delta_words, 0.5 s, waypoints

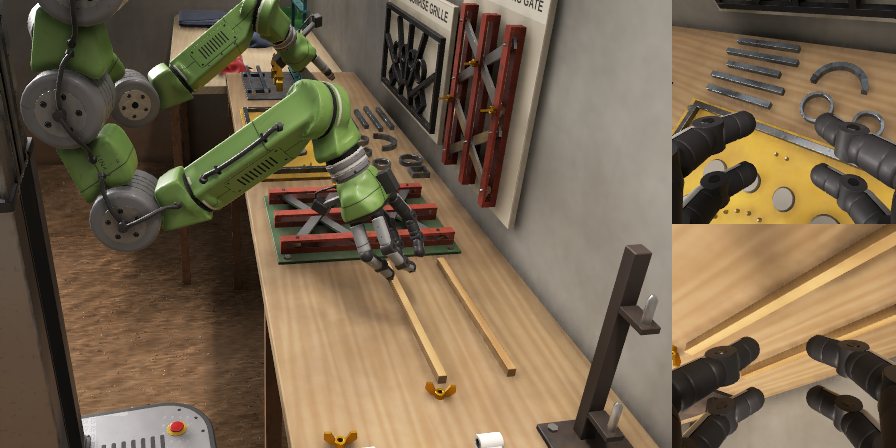R 121 493 836, 53 83 -18, 38 -5 92, 28, tips 18 -22 147, 18 22 147, -18 22 147, -18 -22 146. L -23 406 1513, 47 64 60, 56 31 -77, 36, tips 18 26 147, 18 -26 147, -18 -26 147, -18 26 146. Base. Camera 1447, 2 46 89, 100 -5 0

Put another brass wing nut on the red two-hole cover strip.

R right 38 down 35 near 159 tipaway 3 ccw 17 tipleft 31 open 1t500500500i500500500m500500500r500500500 L near 1 tipaway 0 open 1i500500500m500500500r500499500 B500500500
